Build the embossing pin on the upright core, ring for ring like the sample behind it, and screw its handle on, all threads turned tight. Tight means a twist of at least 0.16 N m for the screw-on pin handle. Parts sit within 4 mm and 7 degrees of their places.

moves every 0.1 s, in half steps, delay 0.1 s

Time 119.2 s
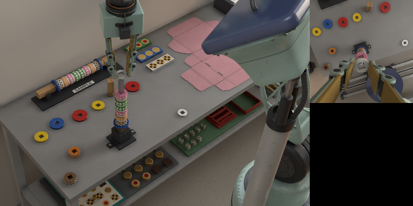C546 R486780560500600500597500525037e552613508

R498528501
R500532500
R500542500
R500550500
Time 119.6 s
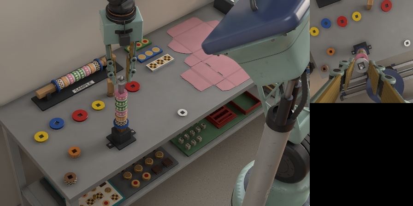C546 R486787560500600499597500525037e549615511

R500546500
R500534500
R502524499
R500518500
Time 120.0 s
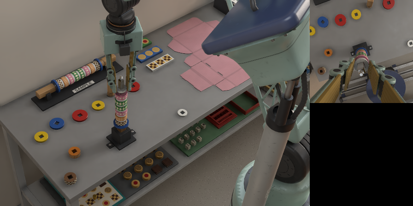C546 R486796560500600500597500525037e543618515

R500512500
R500506500500500500513
hold
R500502500
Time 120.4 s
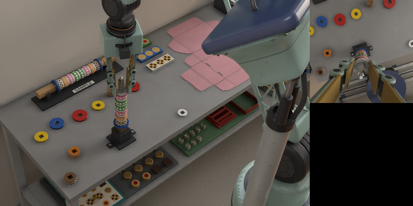C546 R486799560500600500597500525037e541619516

hold
hold
hold
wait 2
R503502489500500500504
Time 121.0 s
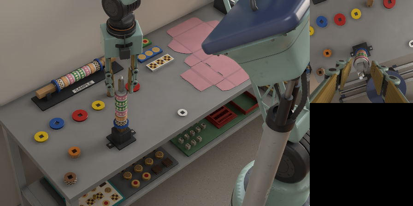C546 R486799560500600500597500525050e541620516

R506508475
R503522454
R495538440
R476556440
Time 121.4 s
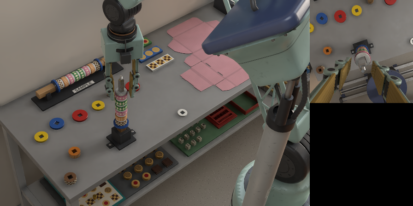C546 R486801555500600500597500525054e540619514

R458568448
R444574463
R438574474
R433576484
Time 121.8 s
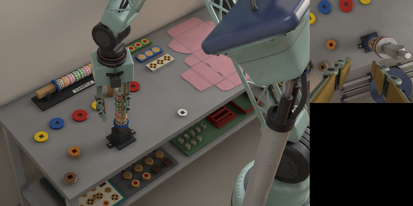C546 R478815543501600500597499525054e526627514

R428576488
R427574494
R429574497
R430572499
